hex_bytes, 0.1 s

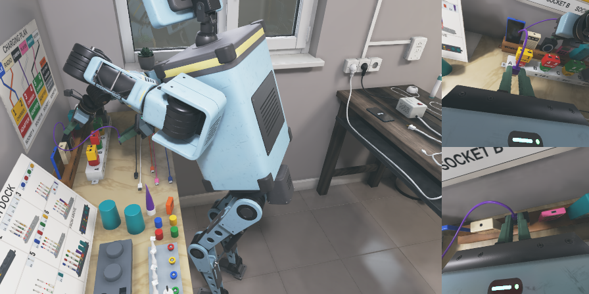R -604 647 1015, -70 70 -16, -22 0 98, 11. L -351 612 916, -84 51 -19, -21 0 98, 15. Base. Camera 1580, 1 58 82, 100 -2 0

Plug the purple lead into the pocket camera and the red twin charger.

7E980180F800800800FFF800800800800800800FFF800800800
